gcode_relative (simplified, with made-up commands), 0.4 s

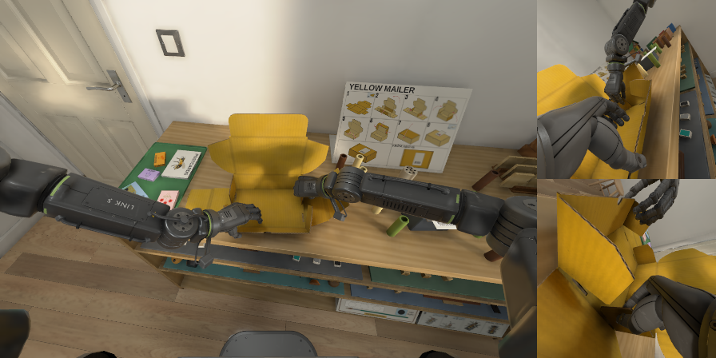R 534 -113 45, 49 -7 -87, 14 99 0, 0, tips 13 33 104, 14 43 105, 6 38 53, -8 36 47, -18 35 43. L 401 54 70, 19 -28 -94, -51 79 -34, 55, tips 13 -5 105, 18 -73 105, 4 -73 105, -11 -74 102, -23 -75 91. Base. Head 0 49. Camera 131 0 582, 66 0 -75, 0 -100 0

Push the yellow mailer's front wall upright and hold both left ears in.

T1 G91 G1 X0.2 Y0.4 Z-0.1
T1 M100 (thumb) -0.6 0.9 -1.0
T2 G91 G1 X34.0 Y-0.1 Z12.5 A0.0 B0.0 C0.0 S54.5
